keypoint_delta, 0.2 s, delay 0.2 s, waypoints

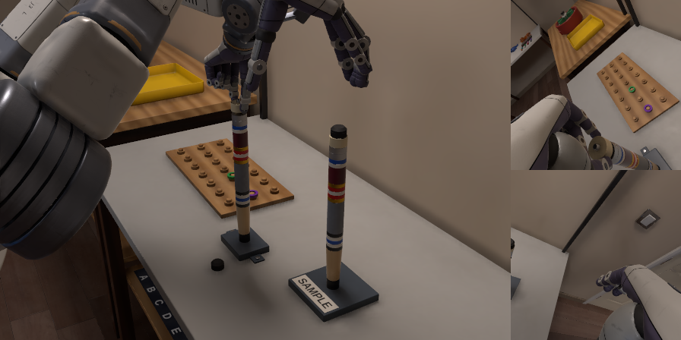R 49 198 639, 0 100 0, 98 0 19, 96, tips 15 -12 123, 21 106 124, 4 106 125, -13 107 122, -28 104 102. L -41 364 1028, 0 100 0, 41 0 -91, 12, tips 16 -27 125, 15 -66 126, 6 -43 73, -10 -40 65, -21 -39 59. Base. Camera 1424, -1 44 90, 100 3 0

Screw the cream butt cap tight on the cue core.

R499500500 L500499501478501511521500488t500481494i503519494m500500496r500500496l501499496 B500500500
